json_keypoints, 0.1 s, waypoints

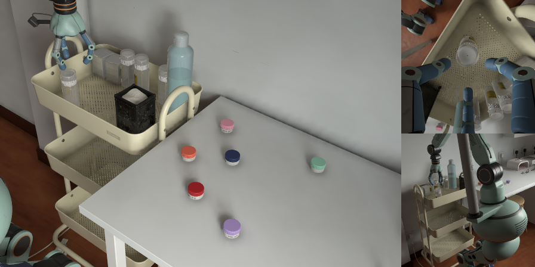R 415 69 131, -1 0 -100, 99 10 -1, 62, tips 0 -39 146, 34 19 147, -34 20 146. Base. Camera -433 -831 821, 69 37 -62, 52 -85 6
{"arm": {"points": [416.2, 69.1, 250.6, 374.5, 64.8, 130.9, 456.1, 73.1, 130.3], "thumb": [0.0, -39.2, 146.4], "index": [33.6, 19.4, 146.6], "middle": [-33.8, 19.7, 146.3]}, "base": [0.0, 0.0, 0.000]}

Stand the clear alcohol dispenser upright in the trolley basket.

{"arm": {"points": [416.4, 69.4, 215.6, 374.5, 64.4, 96.0, 456.1, 73.5, 95.2], "thumb": [0.0, -39.3, 146.3], "index": [33.5, 19.4, 146.5], "middle": [-33.8, 19.8, 146.2]}, "base": [-0.7, 0.1, 0.000]}
